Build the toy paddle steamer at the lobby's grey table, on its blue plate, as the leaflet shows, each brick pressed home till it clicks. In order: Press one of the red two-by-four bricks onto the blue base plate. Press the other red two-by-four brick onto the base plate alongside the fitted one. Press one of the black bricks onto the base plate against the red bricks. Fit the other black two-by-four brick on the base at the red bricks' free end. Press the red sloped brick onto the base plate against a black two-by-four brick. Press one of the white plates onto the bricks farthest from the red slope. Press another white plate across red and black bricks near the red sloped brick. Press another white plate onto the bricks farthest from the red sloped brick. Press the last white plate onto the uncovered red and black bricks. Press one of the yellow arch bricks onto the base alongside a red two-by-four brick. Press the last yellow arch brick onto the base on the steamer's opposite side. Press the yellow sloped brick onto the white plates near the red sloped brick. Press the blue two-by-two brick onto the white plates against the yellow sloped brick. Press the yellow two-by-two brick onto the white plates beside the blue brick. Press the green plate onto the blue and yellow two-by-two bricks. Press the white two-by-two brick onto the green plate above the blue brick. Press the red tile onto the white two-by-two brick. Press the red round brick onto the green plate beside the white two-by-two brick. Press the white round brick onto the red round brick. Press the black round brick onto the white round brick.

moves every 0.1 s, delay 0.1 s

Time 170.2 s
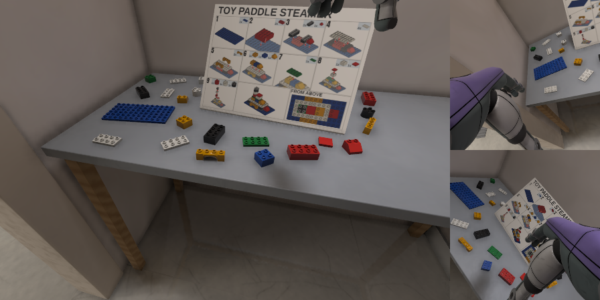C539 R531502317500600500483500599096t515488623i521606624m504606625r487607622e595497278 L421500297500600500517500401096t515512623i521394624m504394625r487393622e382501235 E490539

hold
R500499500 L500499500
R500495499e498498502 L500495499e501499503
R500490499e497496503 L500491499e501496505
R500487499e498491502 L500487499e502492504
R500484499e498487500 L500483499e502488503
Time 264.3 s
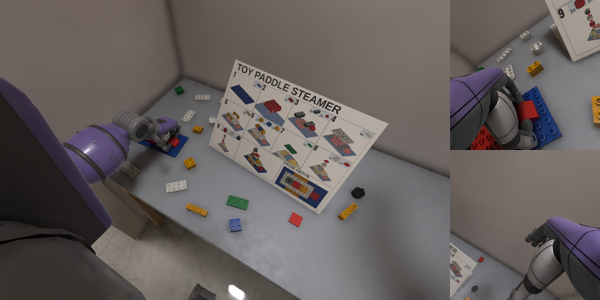C555 R593499300500600500550500587096t515488623i521606624m504606625r487607622e608499227 L451646363500600501461501408016t517475607i517433608m506455562r490457556e408583275 E530555

L499508499499500500500
L499511498
hold
L499508498499500501500
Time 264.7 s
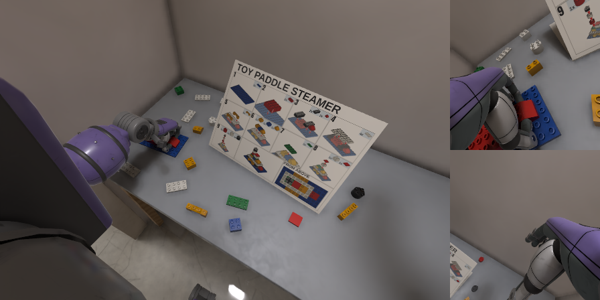C555 R593499300500600500550500587096t515488623i521606624m504606625r487607622e608499227 L451647363501600502461502408016t517475606i517433608m506455562r490457556e409583275 E530555

hold
hold
L498511497498500500500
L498513497
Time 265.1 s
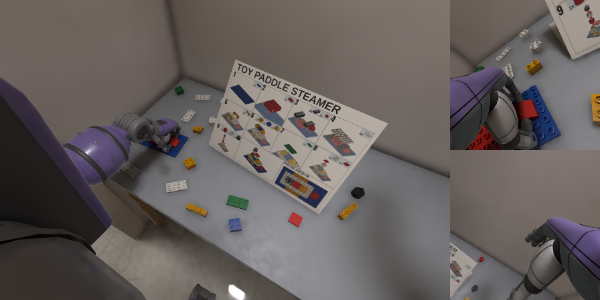C555 R593499300500600500550500587096t515488623i521606624m504606625r487607622e608499227 L451647363500600501461501408016t517475606i517433607m506455562r490457556e409583275 E530555

L498513497498500501500t501489497
hold
hold
L499506498t500494498i501506498
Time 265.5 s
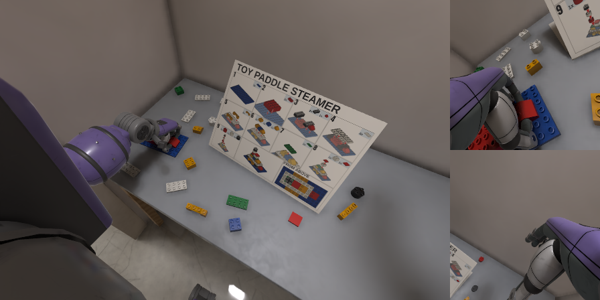C555 R593499300500600500550500587096t515488623i521606624m504606625r487607622e608499227 L451647363500600502460502408016t517475606i517433607m506455562r490457556e409583276 E530555

L500500500t500500499i500500501
L500499500t500501499i500499500
L500499500t500502500i500498500
Lt500503500i500498500
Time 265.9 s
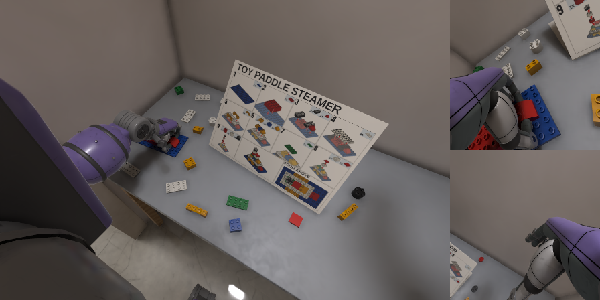C555 R593499300500600500550500587096t515488623i521606624m504606625r487607622e608498227 L451647363500600500460500408017t517476606i517432608m506455562r490457556e409583275 E530555

L500498500t500503500i500497500
L500491500t499503500i499497500e500500498
L501484496500498500500i499496500m500501503r500501503
L504482483500493500500t500501500m500501506r500502506
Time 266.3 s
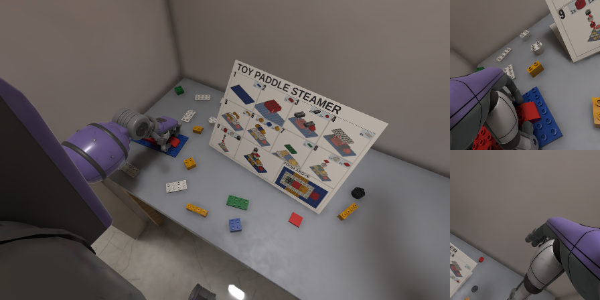C555 R593499300500600500550500587096t515488623i521606624m504606625r487607622e608499227 L451644363500600500461500408023t516480606i517428608m506455562r490457556e409583275 E530555

L506485469499488500500r500503507
L508490457500482500500m500500506r500502506
L509496450500478500500m500500506r500501504
L509500448500476500500m500500505
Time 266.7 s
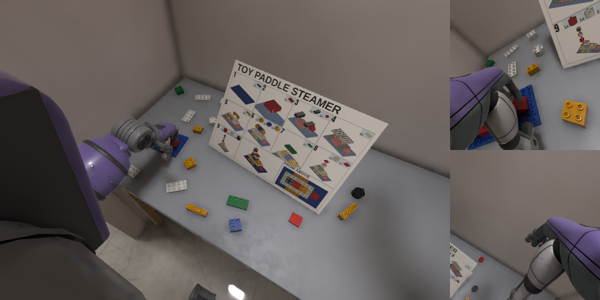C555 R593499300500600500550500587096t515488623i521606624m504606625r487607622e608499227 L454639348500600500481500402024t517480606i516426608m506456570r490460564e409587263 E530555

L509502449500477500500
L508502453500480500500r500500501
L507502461500485501500m500500501e517502464
L506503472499490501500e503497480
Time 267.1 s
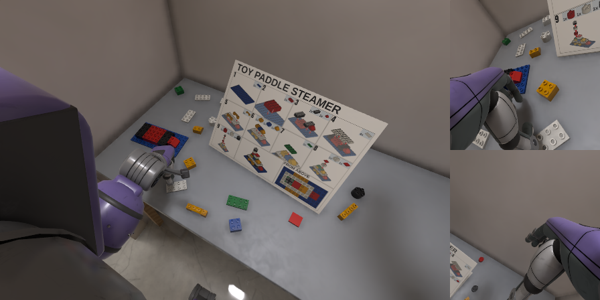C555 R593499300500600500550500587096t515488623i521606624m504606625r487607622e608499227 L457639327500600500513500401024t517480606i516426608m506456574r490460566e421593239 E530555

L504502482499495500500e500497489
L502501491500498500500e501499493
L501501497
hold
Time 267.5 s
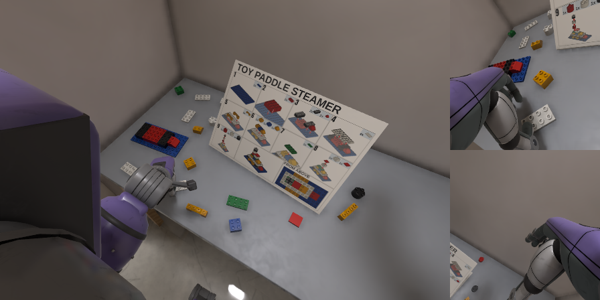C555 R593499300500600500550500587096t515488623i521606624m504606625r487607622e608499227 L458639320500600500520500402024t517480606i516426608m506456574r490460566e422592232 E530555

hold
L500514500499500500500t500498501i500503500
L500526500t500496501i501505500
L501523500t500496500i501505500e499500502
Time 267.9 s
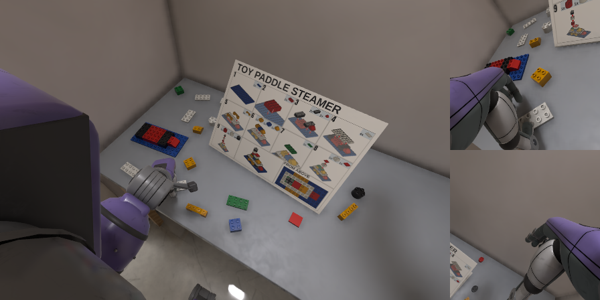C555 R593499300500600500550500587096t515488623i521606624m504606625r487607622e608498227 L458643320500600499520500402023t517479606i517427608m506456574r490460566e423592232 E530555

L501514500t500496500i500505500e494498504
L500506500i500505500
Lt500498500i500505500
Lt501498500i501505500
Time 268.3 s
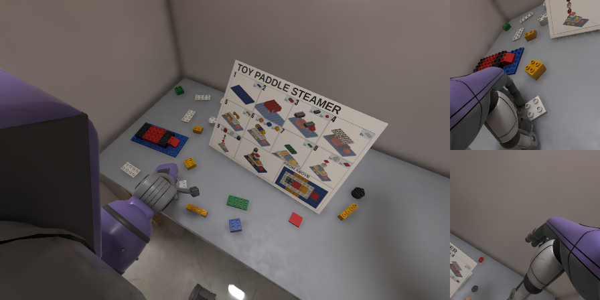C555 R593499300500600500550500587096t515488623i521606624m504606625r487607622e608499227 L459649320500600500520500402015t517475607i517434608m506456574r490460566e422592233 E530555

Lt501497500i501505500
Lt501496500i501505500
Lt500496500i500499500
Lt500496500i499498500
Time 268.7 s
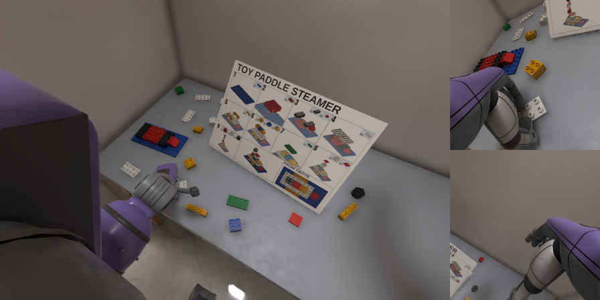C555 R593499300500600500550500587096t515488623i521606624m504606625r487607622e608499227 L459649320500600500520500402009t518472607i518439608m506456574r490460566e422592233 E530555

Lt500500499i500503499m500500499
Lt500499498i501506498m500500497r500500497
hold
Lt500496498m500500497r500500497
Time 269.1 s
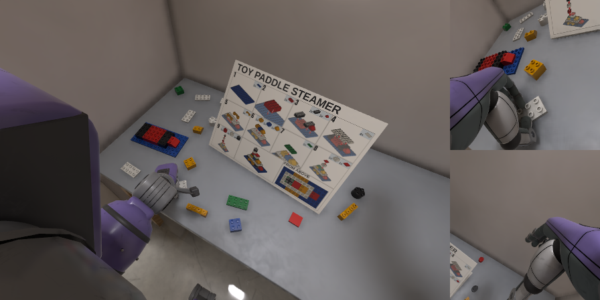C555 R593499300500600500550500587096t515488623i521606624m504606625r487607622e608499227 L459649320500600500520500402008t518471607i518439608m506456572r490460564e422592233 E530555

Lm500500497r500500497
Lt500498499i500504499m500500497
Lt500499499m500500497r500499498
L500499500
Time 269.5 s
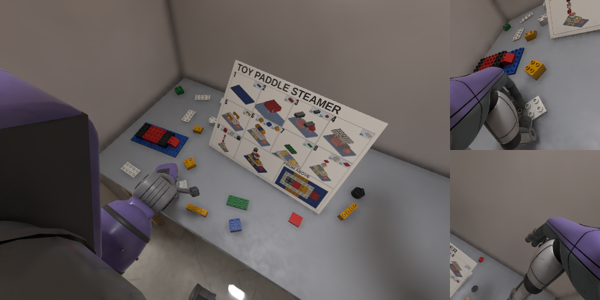C555 R593499300500600500550500587096t515488623i521606624m504606625r487607622e608499227 L459649320500600500520500402008t518470607i518439608m506456569r490460561e422592233 E530555

L499490502500501500500
L496481506500503500500
L488478520500506499500
L481480535500510499500
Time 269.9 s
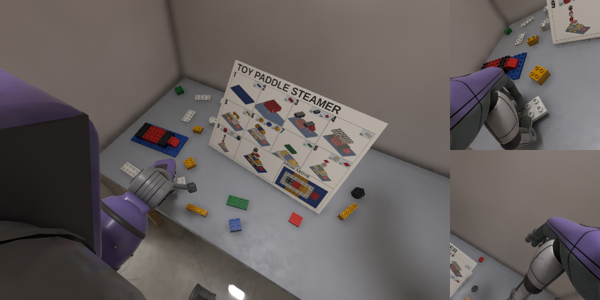C555 R593499300500600500550500587096t515488623i521606624m504606625r487607622e608499227 L457643322500600500517500402008t518470607i518439609m506456567r490459560e420592235 E530555

L474485548500514500500
L471489554500517500500
L469492557500519500500
L469493557500520500500i501504498
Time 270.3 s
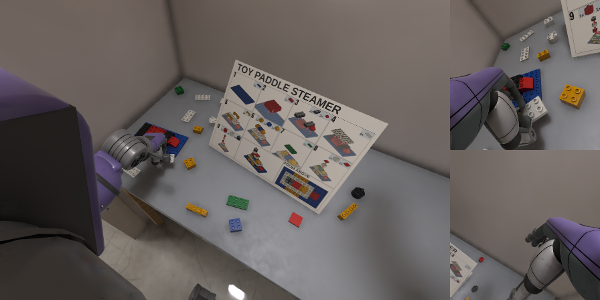C555 R593499300500600500550500587096t515488623i521606624m504606625r487607622e608499227 L446637343500600499495499400008t518470607i518439609m506456567r490459560e406586252 E530555

L468494558500519499500t500498498
L469495557500518499500i501505497m500500499r500499499
L473500549500514500500t500497498m500499498r500499498
L476503542501510500500
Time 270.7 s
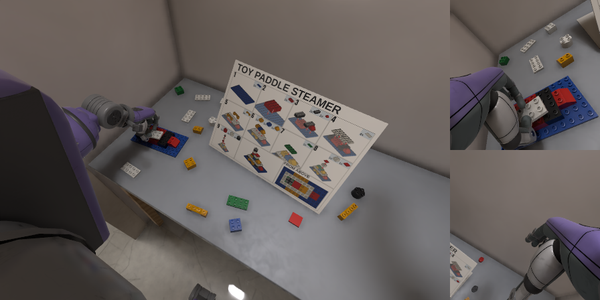C555 R593499300500600500550500587096t515488623i521606624m504606625r487607622e608499227 L433635368500600499468499405008t518470607i518439609m506456567r490458560e396571276 E530555

L485510525501506500500r500500498
L493513511501504500500m500500499
L499511503
hold
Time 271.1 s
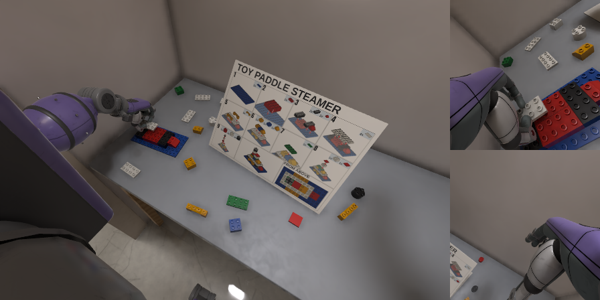C555 R593499300500600500550500587096t515488623i521606624m504606625r487607622e608499227 L427639378500600500459500409008t518470607i518439609m506455565r490458557e400568287 E530555

hold
hold
hold
L499502500500502499500
L499503500501504499500
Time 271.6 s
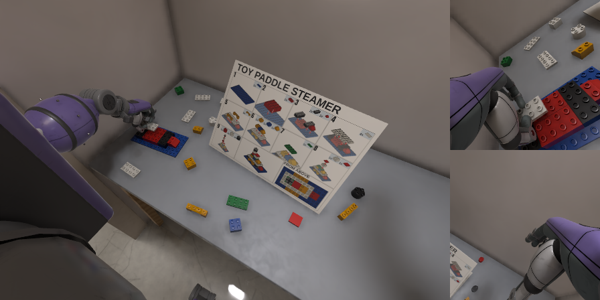C555 R593499300500600500550500587096t515488623i521606624m504606625r487607622e608499227 L427640378500600500459500409008t518470607i518439609m506455565r490458557e401569288 E530555

L499503500
L500502500501502500500
L500502500
L500503500
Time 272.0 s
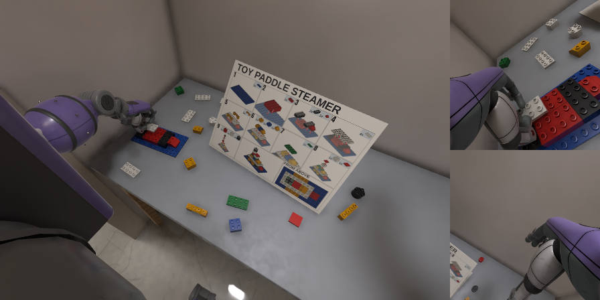C555 R593499300500600500550500587096t515488623i521606624m504606625r487607622e608499227 L427641378501600501456501410008t518470607i518439609m506455565r490458557e401569288 E530555

L500505500
L500506499
L500509498499500500500
L499512497
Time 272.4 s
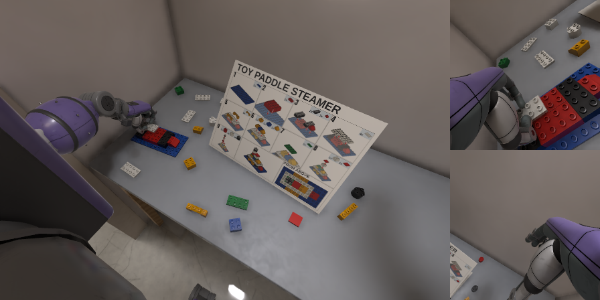C555 R593499300500600500550500587096t515488623i521606624m504606625r487607622e608499227 L427641378501600502455502411008t518470607i518438608m506455565r490458557e402570288 E530555

L499515497498500501500
L498517496
L498516496
L499515496498500501500
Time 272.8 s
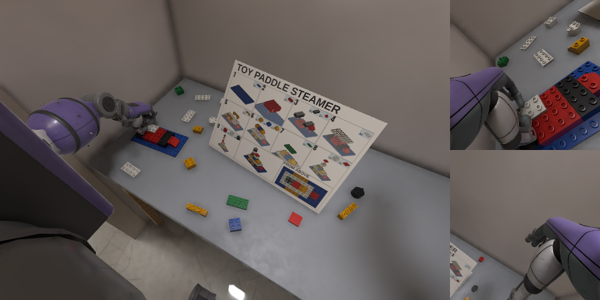C555 R593499300500600500550500587096t515488623i521606624m504606625r487607622e608499227 L427643378501600501455502411008t518469606i518437607m506455565r490458557e402570289 E530555

hold
hold
L499507498t500499500i501504500
L500500500t499500500i500501500
L500499500t500501500i500499500
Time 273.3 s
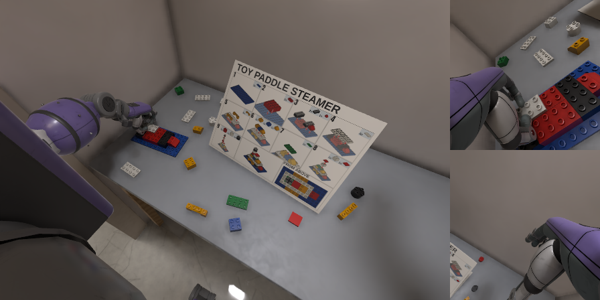C555 R593500300500600500550500587096t515488623i521606624m504606625r487607622e608499227 L427643378501600501455501411008t518469605i518437607m506455565r490458557e402570289 E530555

L500498500t500502500i500498500
L500491498t500503501i500497500
L499485493t499505500i499495500m500500502r500501502
L496485481500501500500t499506500i499493500m500501505r500501505
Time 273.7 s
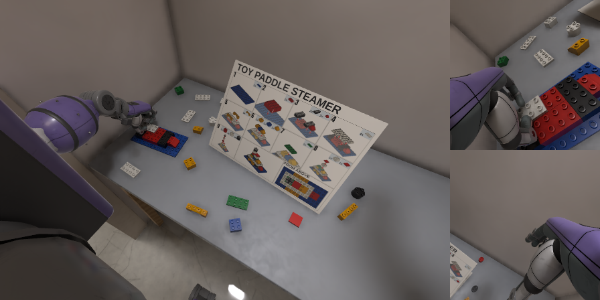C555 R593499300500600500550500587096t515488623i521606624m504606625r487607622e608498227 L427642378500600500455500411010t518471606i518436607m506455565r490458557e401569288 E530555

L493490468500503500500t499505500m500501507r500501506
L491496458500504500500m500500506r500501505
L490501453500504500500m500500504r500500504
L490504451500504500500i500500501
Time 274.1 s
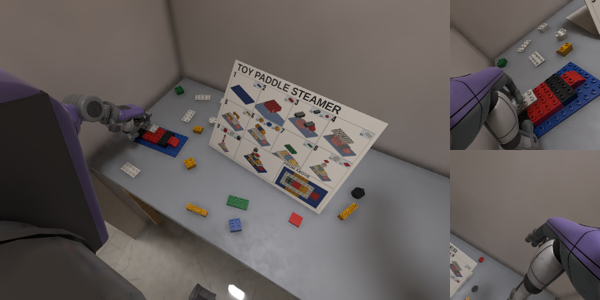C555 R593499300500600500550500587096t515488623i521606624m504606625r487607622e608499227 L425636367500600500453500412019t517477606i517429607m506457571r490459563e391562278 E530555

L490506452499504500500m500500502e487494461
L490507457499504500500r500500501
L492506464
L494505474
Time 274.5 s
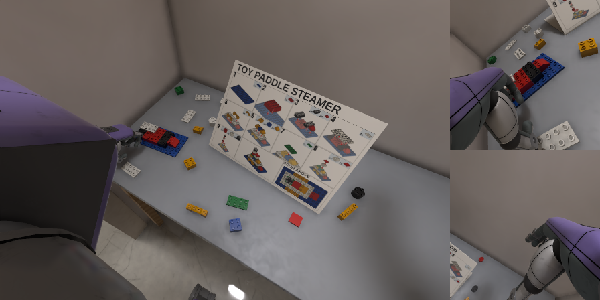C555 R593499300500600500550500587096t515488623i521606624m504606625r487607622e608499227 L420638345500600500447500415020t517478606i517429608m506456574r490459566e385559261 E530555

L496503482500501500500
L498502491
hold
hold
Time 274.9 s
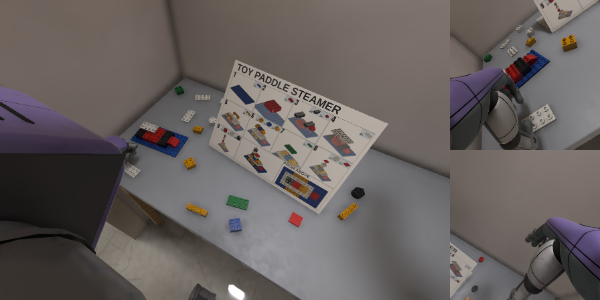C555 R593499300500600500550500587096t515488623i521606624m504606625r487607622e608499227 L418639336500600501446500416020t517478606i517429608m506456574r490459566e383558254 E530555

L500500500
L500502500t500497500i500503500
L501514500499501499500t500495500i500505500
L501525499i500505500
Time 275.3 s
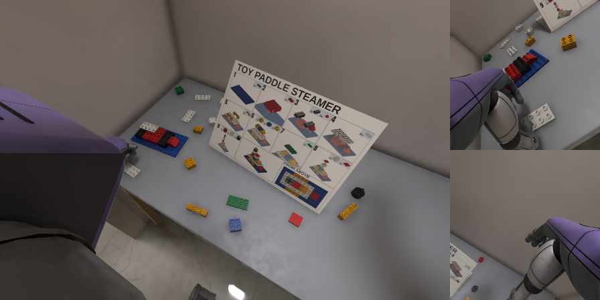C555 R593499300500600500550500587096t515488623i521606624m504606625r487607622e608499227 L418640336500600500446500416020t517477606i517429608m506456574r490459566e383558254 E530555

L500522500t500497500i501505500
L500514500t500498500i501505500
Lt500498500i501505500
Lt500498500i500505500
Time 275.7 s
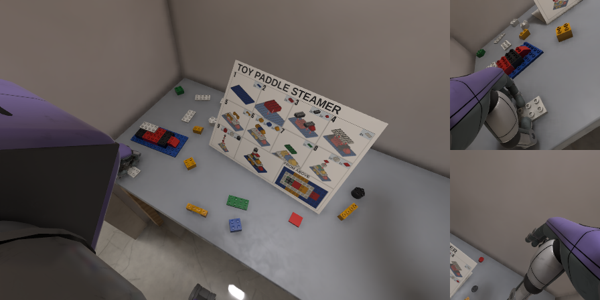C555 R593499300500600500550500587096t515488623i521606624m504606625r487607622e608499227 L418649336501600499445500416011t517472607i518437608m506456574r490459566e386561257 E530555

L500500500t500497500i500505500
Lt500499500i500501500
Lt501498499i501503498m500500499r500500499
Lt501497498i501504497m500500497r500500497
hold
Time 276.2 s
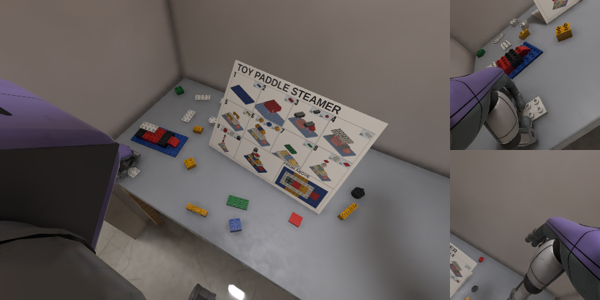C555 R593499300500600500550500587096t515488623i521606624m504606625r487607622e608499227 L418649336501600499445500416008t517471607i518439609m506456574r490459566e386562257 E530555

Lt500499499i500503498m500500497r500500497
Lm500500497r500500497
Lm500500497
Lr500499498
hold
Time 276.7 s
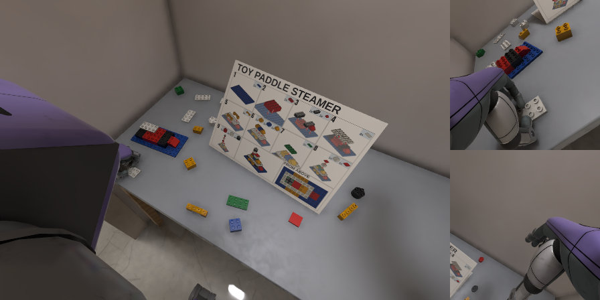C555 R593499300500600500550500587096t515488623i521606624m504606625r487607622e608499227 L418649336501600499445500416008t518470607i518439608m507456569r490459561e386562257 E530555

L500499500
L500491501
L502482504500499500500
L510477513500498500500
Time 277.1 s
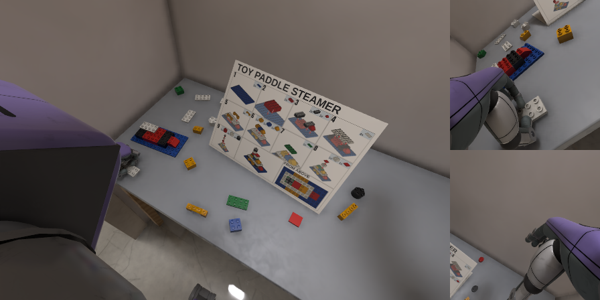C555 R593499300500600500550500587096t515488623i521606624m504606625r487607622e608499227 L418646336501600499445500416008t518470607i518439608m507456569r490458560e385561257 E530555

L518476525500497500500
L525480537500495500500
L530485544500494500500
L531490545500494500500
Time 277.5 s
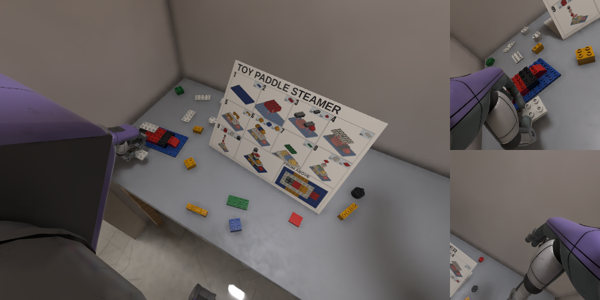C555 R593499300500600500550500587096t515488623i521606624m504606625r487607622e608499227 L427637349501600499450500413008t518470607i518439608m507456569r490458560e386561263 E530555

L532493545500494500500
L528498539500495500500
L523503533501496500500t499499499m500500499
L515509520501497500500t499498498i501504498r500500499
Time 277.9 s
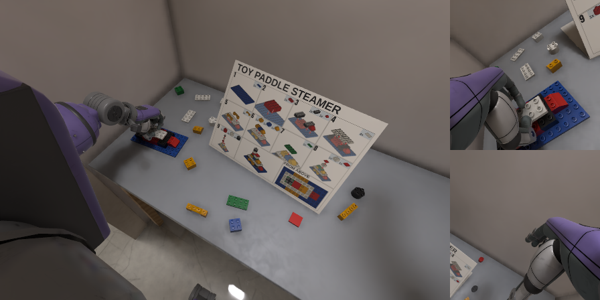C555 R593499300500600500550500587096t515488623i521606624m504606625r487607622e608499227 L438635365500600499457499410008t518470607i518439608m507456569r490458560e396568279 E530555

L507511510m500500498
L502508503t500497498i501506498m500500498r500499498
Lt500498499i501505499
Lt500499499i501504498r499500500
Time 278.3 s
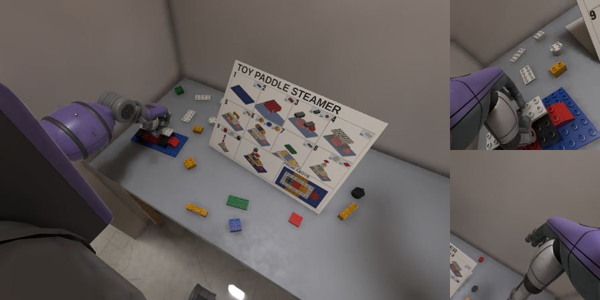C555 R593499300500600500550500587096t515488623i521606624m504606625r487607622e608499227 L442639371500600499460500409008t517470607i518438609m507456566r490458559e402573284 E530555

Lm500500501r500501501
L500501500r500501502
L499504501501501500500m500500502
L498507501502501499500
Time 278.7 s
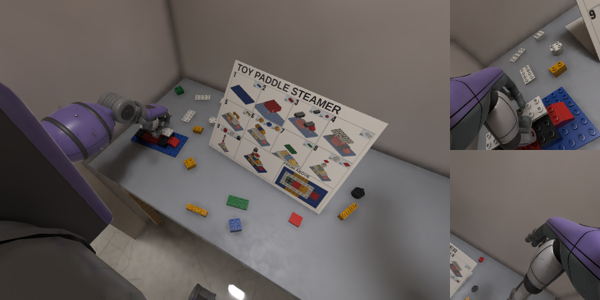C555 R593499300500600500550500587096t515488623i521606624m504606625r487607622e608499227 L442639371500600500459500409008t517470607i518439608m507456567r490459560e402573283 E530555

L498506501
L498503501
L500502500
L500503500
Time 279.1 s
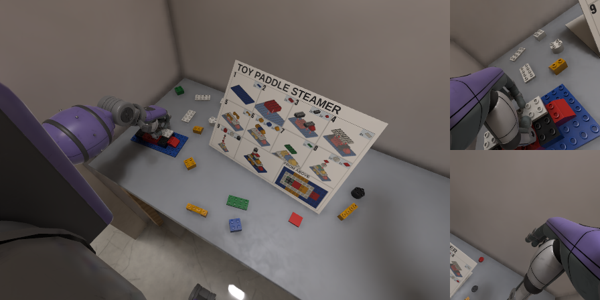C555 R593499300500600500550500587096t515488623i521606624m504606625r487607622e608499227 L442641371501600501459502409008t517470607i518439608m507456568r490459560e402574283 E530555

L500504500
L499506499
L499509498499500501500
L498512498t499498499i500505499
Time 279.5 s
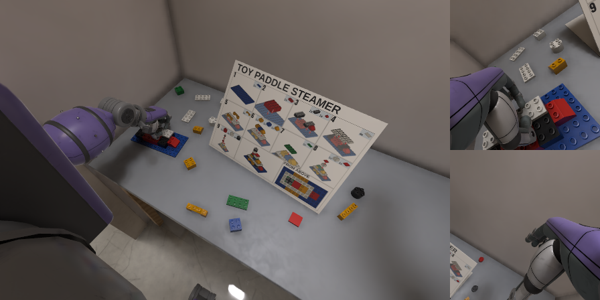C555 R593499300500600500550500587096t515488623i521606624m504606625r487607622e608499227 L442642372502600502459502409008t518470606i518438607m507456568r490459560e403574283 E530555

L498514497498500501500m500500499
L497517497t500497499r500500499
L497515497498500501500i501506499m500500498r500499498
Lm500499498
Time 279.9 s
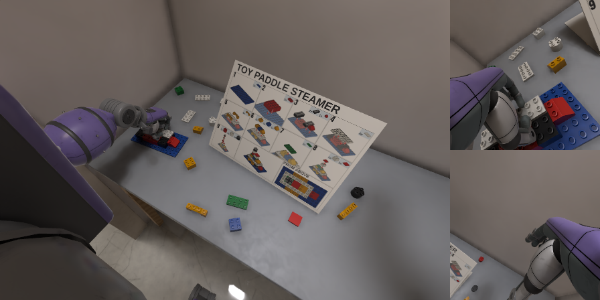C555 R593500300500600500550500587096t515488623i521606624m504606625r487607622e608499228 L441643372501600502459502409008t517470605i518438607m507456567r490459560e403575284 E530555

Lr500499498
Lm500500499
L498513497i500505500
L499507499t500499500i500502500r500500501
L500500500t500501500i500499500
L500499501t500502500m500500501
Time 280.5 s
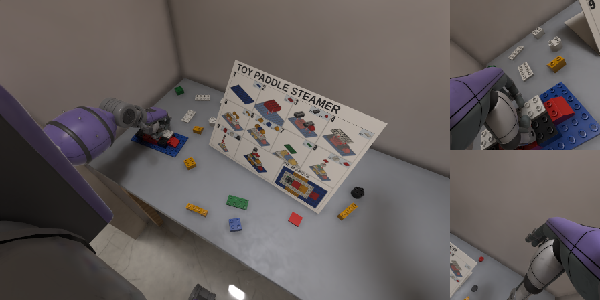C555 R593500300500600500550500587096t515488623i521606624m504606625r487607622e608499227 L442643372501600501459501409008t517470606i518438607m507456565r490457558e403574284 E530555

L500497501t500503501i500498500
L500491500t500503500i500497500
L500485499t499507501i499493500m500500503r500501502
L500484500t500505500m500501505r500502504
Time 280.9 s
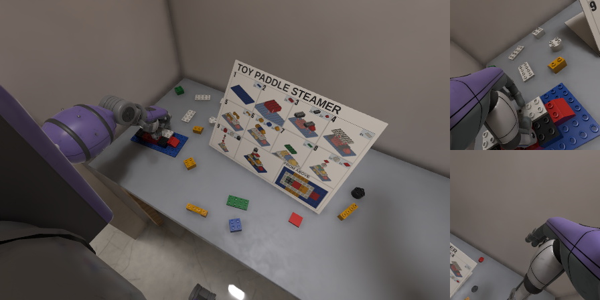C555 R593499300500600500550500587096t515488623i521606624m504606625r487607622e608499227 L442641371500600500459500409012t517473606i518436607m507456566r490457559e403573284 E530555

L500486500i499495501m500500506r500502506
L500492500t500501500m500500505
L500497500r500500503
hold
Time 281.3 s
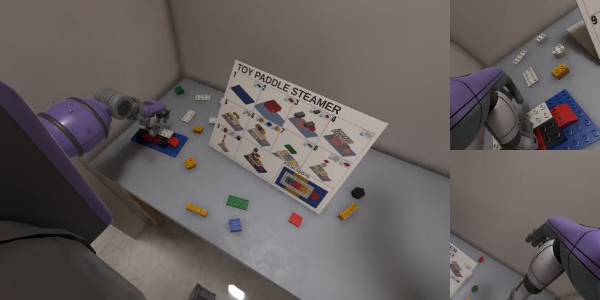C555 R593499300500600500550500587096t515488623i521606624m504606625r487607622e608499227 L442635371500600500459500409020t517478606i517429608m507456572r490460564e400571284 E530555

Lm500500501r500500501
hold
B501504494
B503510484
